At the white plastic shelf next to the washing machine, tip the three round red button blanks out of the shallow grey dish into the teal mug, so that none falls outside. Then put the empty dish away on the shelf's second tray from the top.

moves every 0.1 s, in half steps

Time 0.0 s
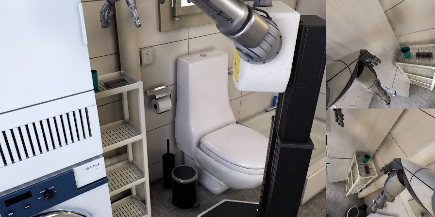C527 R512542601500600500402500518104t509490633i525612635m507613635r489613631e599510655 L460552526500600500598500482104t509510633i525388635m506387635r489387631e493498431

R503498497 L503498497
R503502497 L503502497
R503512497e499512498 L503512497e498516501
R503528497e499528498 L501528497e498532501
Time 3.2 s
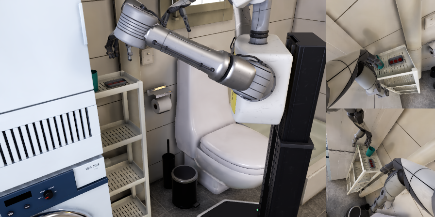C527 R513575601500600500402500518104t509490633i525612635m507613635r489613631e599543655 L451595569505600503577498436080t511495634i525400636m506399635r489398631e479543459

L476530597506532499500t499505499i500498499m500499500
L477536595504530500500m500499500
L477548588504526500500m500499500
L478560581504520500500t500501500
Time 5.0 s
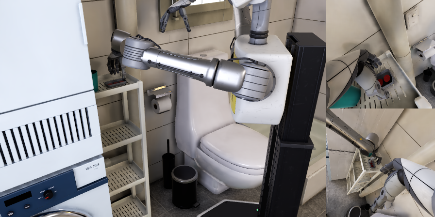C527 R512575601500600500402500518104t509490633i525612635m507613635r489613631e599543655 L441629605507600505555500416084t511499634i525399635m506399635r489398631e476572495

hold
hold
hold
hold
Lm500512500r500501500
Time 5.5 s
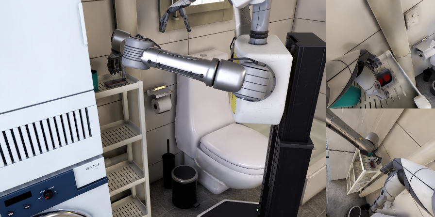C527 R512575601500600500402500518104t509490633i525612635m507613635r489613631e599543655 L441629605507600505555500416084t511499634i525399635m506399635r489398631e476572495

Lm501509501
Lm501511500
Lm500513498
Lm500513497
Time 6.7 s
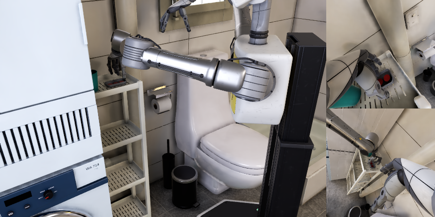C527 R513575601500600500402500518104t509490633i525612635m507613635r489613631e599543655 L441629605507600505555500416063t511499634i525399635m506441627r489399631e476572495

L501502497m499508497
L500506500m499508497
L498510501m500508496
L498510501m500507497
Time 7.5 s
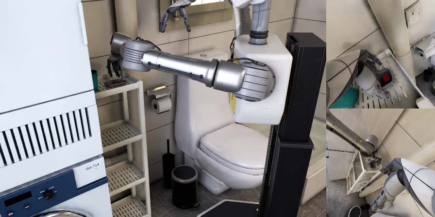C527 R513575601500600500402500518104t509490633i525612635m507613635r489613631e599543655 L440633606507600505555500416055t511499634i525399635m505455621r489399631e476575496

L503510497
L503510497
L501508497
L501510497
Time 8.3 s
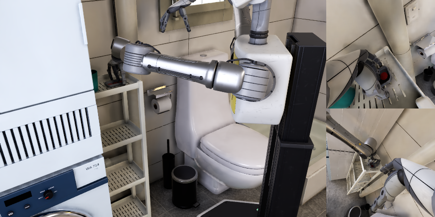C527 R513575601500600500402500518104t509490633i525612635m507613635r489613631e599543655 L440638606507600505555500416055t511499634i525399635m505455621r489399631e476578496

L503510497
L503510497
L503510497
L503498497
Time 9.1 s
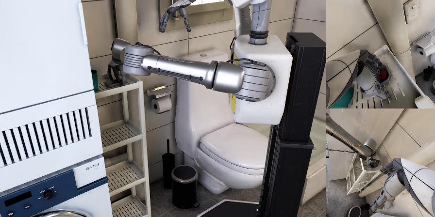C527 R513575601500600500402500518104t509490633i525612635m507613635r489613631e599543655 L441639606507600505555500416055t511499634i525399635m505455621r489399631e476579497

L501498497
Lt500497501i500511501r500511500
Li502513501r500513500
L501498497t502487501i502512501r499511501
Lt503482500i503513500r500509501
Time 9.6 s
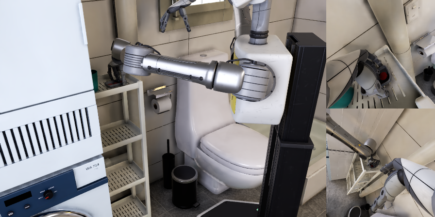C527 R513575601500600500402500518104t509490633i525612635m507613635r489613631e599543655 L440639606507600505555500416046t511495635i527410636m505455621r488411631e476579497

Li502513500r500509501
Li500512499r500510500
Li498511499r500511499
Lt502490500
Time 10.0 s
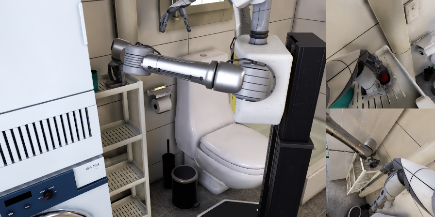C527 R513575601500600500402500518104t509490633i525612635m507613635r489613631e599543655 L440639606507600505555500416036t512489635i528418636m505455621r488417633e476579497

Li498508499r500508499
Lt502487499r500506499
hold
Li499507499
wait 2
L501496497
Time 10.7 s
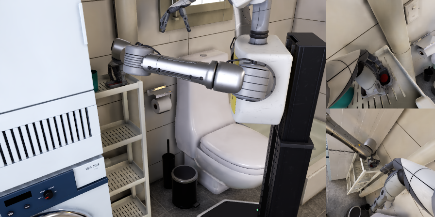C527 R513575601500600500402500518104t509490633i525612635m507613635r489613631e599543655 L440639606507600505555501416037t512490634i528419636m505455621r488418633e476579496

L501494497
hold
hold
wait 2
Lt502485500i497509499r501510499
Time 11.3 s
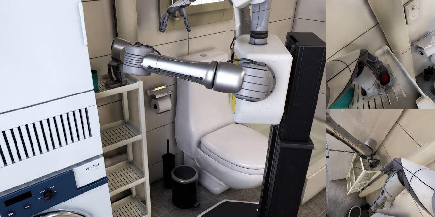C527 R513575601500600500402500518104t509490633i525612635m507613635r489613631e599543655 L440639606507600505555500416037t512490634i528419636m505455621r488418633e476579497

L501498497t503479500i498508500
hold
Lr500509499
Li499509499
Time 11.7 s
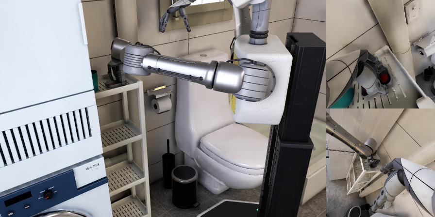C527 R513575601500600500402500518104t509490633i525612635m507613635r489613631e599543655 L440639606507600505555500416036t512489635i527418637m505455621r488418634e476579497

hold
Lt503481499i499510499
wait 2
Lt502487499i500493500r500493500
Lt502486499i500490500r500490500
Li500490500r500490500
Lt502491499i500495499r500495499
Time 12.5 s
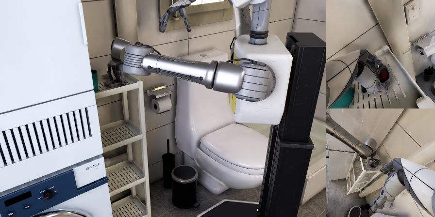C527 R513575601500600500402500518104t509490633i525612635m507613635r489613631e599543655 L440638606507600505555500416033t513481635i527407638m505455621r488407634e476579497

Lt501492499i500503500r500503500
Li500506500r500507500
Lt501493498i500507500r500508500
hold
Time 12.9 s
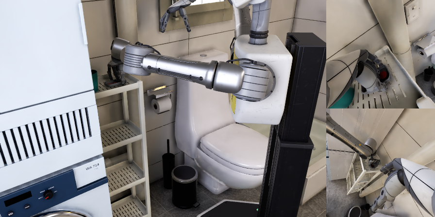C527 R513575601500600500402500518104t509490633i525612635m507613635r489613631e599543655 L440639606507600505555500416032t514480634i527407637m505455621r488408633e476579497

Lt502491498
Lt502489498i500504500r500505500
hold
Lt502489498
L503494497
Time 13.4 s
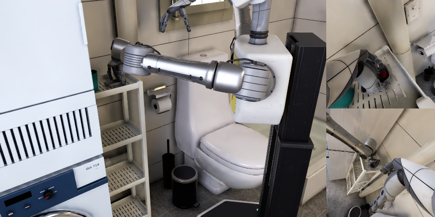C527 R513575601500600500402500518104t509490633i525612635m507613635r489613631e599543655 L440639606507600505555500416032t514479634i527407637m505455621r487408634e476579497

L503474497504500500500t502489497
L500450496510500502500
L495424493517498504500
L490410491523498503500e491470465
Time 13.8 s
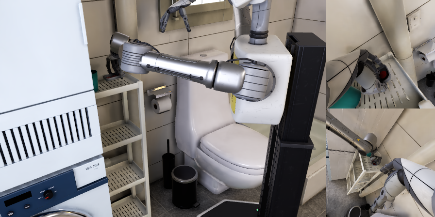C527 R513575601500600500402500518104t509490633i525612635m507613635r489613631e599543655 L439627606505599513556508417032t514479633i527407637m505455621r487408634e475576493

L478406490530496504500
L467412488535496505500
L459426490538496501500
L454440489539496501500
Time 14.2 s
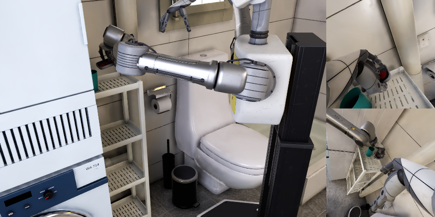C527 R513575601500600500402500518104t509490633i525612635m507613635r489613631e599543655 L432610606502593537557529423032t514479633i527407637m505455621r487408634e472573483

L448458490540496498500
L448474490538498497500
L450486491532498497500
L458494494525498498500
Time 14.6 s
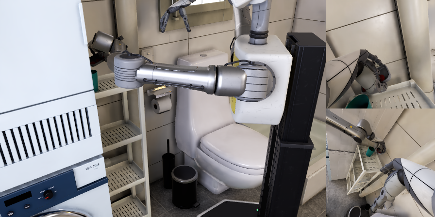C527 R512575601500600500402500518104t509490633i525612635m507613635r489613631e599543655 L421605605503582558559545433032t514479633i527407637m505455621r487408634e470582477

L477498497517498499500
hold
L503498497
hold
hold
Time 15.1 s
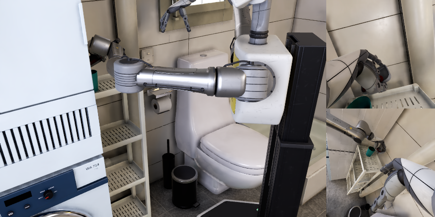C527 R513575601500600500402500518104t509490633i525612635m507613635r489613631e599543655 L419605605503578562560548436032t514479633i527407637m505455621r487408634e470586477

hold
hold
L506498498
hold
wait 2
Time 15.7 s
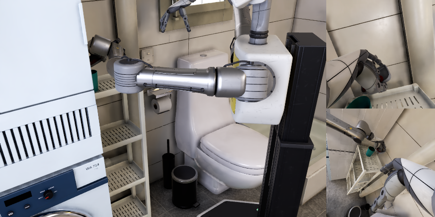C527 R513575601500600500402500518104t509490633i525612635m507613635r489613631e599543655 L419605605503578562560548436032t514479633i527407637m505455621r487408634e470586477

L502494495509498496500
L499490492520496491500
L497488488527494486500
L496488486530494483500
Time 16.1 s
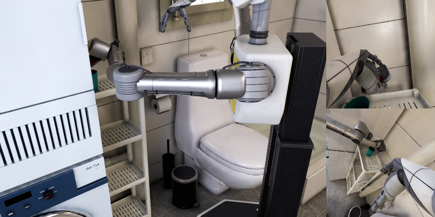C527 R513575601500600500402500518104t509490633i525612635m507613635r489613631e599543655 L418603605506571570564551443032t514479633i527407637m505455621r487408634e469593475

L496488485532496482500
L496488485533496481500
L493488483533496479500
L492490482530496478500
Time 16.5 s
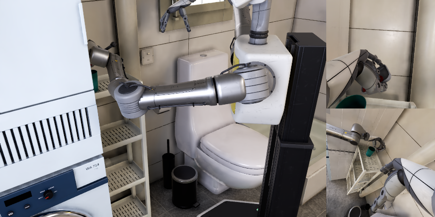C527 R513575601500600500402500518104t509490633i525612635m507613635r489613631e599543655 L417600602512553584573553457032t514479633i527407637m505455621r487408634e470607473

L490490482529496477500
L490492482528496475500
L488494481528496475500
L488496481528496475500
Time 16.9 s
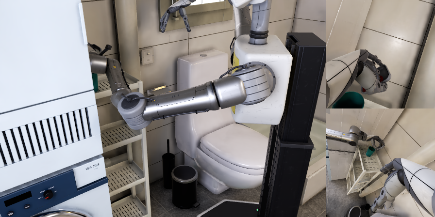C527 R513575601500600500402500518104t509490633i525612635m507613635r489613631e599543655 L414598599517533593583547469032t514479633i527407637m505455621r487408634e473618473

L487496480528496475500
L485496480526496474500
L485498480526496474500
L485502480526496474500
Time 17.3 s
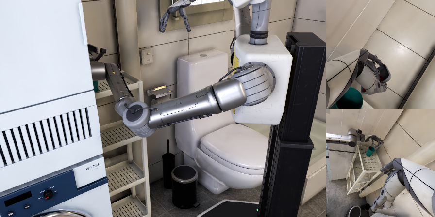C527 R512575601500600500402500518104t509490633i525612635m507613635r489613631e599543655 L411597596518512598591535479032t514479633i527407637m505455621r487408634e477627475

L489504479530496478500
L492504477533498486500
L496502476534496492500
L498496475534496494500
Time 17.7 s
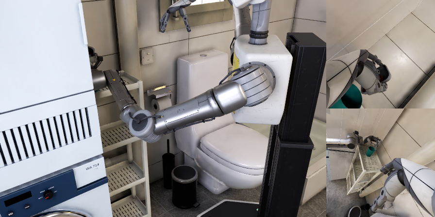C527 R512575601500600500402500518104t509490633i525612635m507613635r489613631e599543655 L408597592516488598595527487032t514479633i527407637m505455621r487408634e482636478

L501492476533494497500
L501492478533494497500
L502496480532492497500
L502494480532492497500
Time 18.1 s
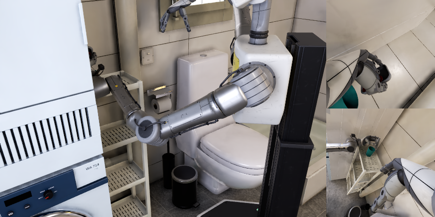C527 R513575601500600500402500518104t509490633i525612635m507613635r489613631e599543655 L407595587512466593596527498032t514479633i527407637m505455621r487408634e487643482

L504496479532492497500
L504496479532490497500
L505500481532490497500e527516536
L506500482530492498500e519508535
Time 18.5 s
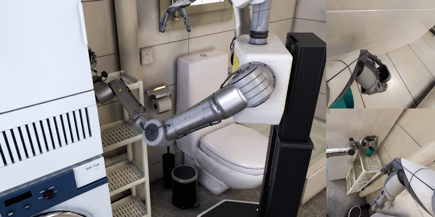C527 R512575601500600500402500518104t509490633i525612635m507613635r489613631e599543655 L407594583505446584597524510032t514479633i527407637m505455621r487408634e493648488

L504500489522494499500e509502522
Le500498511
hold
hold
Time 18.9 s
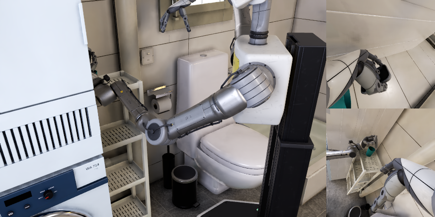C527 R512575601500600500402500518104t509490633i525612635m507613635r489613631e599543655 L407594582503438579596523515032t514479633i527407637m505455621r487408634e494649490

L503496497
hold
L503494497
hold
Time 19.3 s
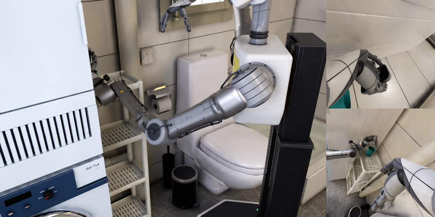C527 R513575601500600500402500518104t509490633i525612635m507613635r489613631e599543655 L407594582503438579596523514032t514479633i527407637m505455621r487408634e494649490

hold
hold
L516496487492500506500
L529494477481500511500
